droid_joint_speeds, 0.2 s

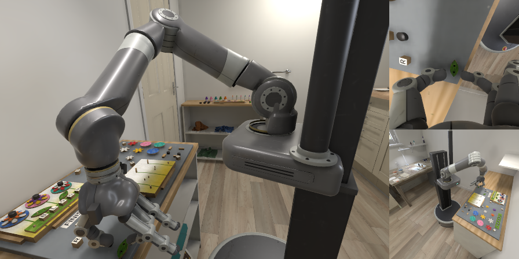R joints -14 55 65 114 -81 66 -120, 277 440 38, 0 0 -100, -83 -56 0, 28, tips 0 -28 158, 30 121 161, 0 24 160, -30 122 159. Torso joints 725. Base. Camera -38 593 401, 52 -79 -32, -84 -54 -5

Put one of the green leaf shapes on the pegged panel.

[-0.05, 0.06, -0.09, 0.00, -0.06, -0.08, 0.08, 0.81, 0.000, 0.000, 0.000, 0.000, 0.005, -0.001, 0.000, 0.005, 0.001, 0.000, 0.005, -0.006, 0.000, 0.000, 0.000, 0.00]
